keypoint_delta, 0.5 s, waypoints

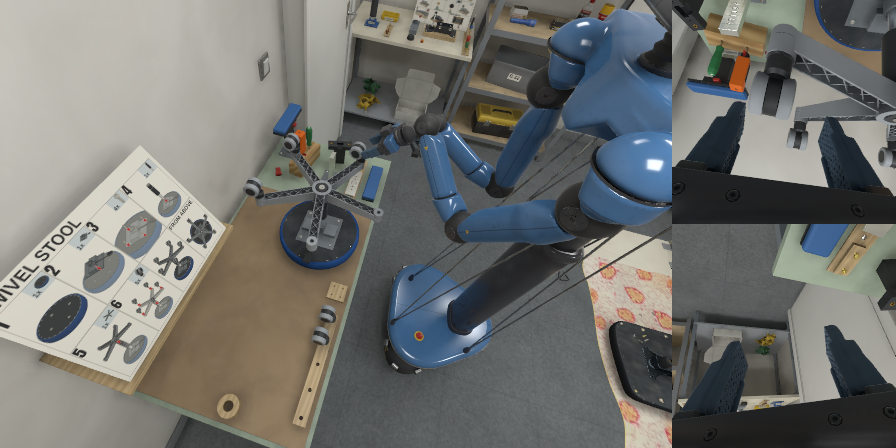R 378 867 1052, -11 82 56, -98 0 -20, 72. L 169 727 836, -63 70 33, -42 5 -91, 68. Base. Camera 1129, 6 82 57, 100 -7 0

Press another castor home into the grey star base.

R500500499 L462530307509509501492488505 B500500500
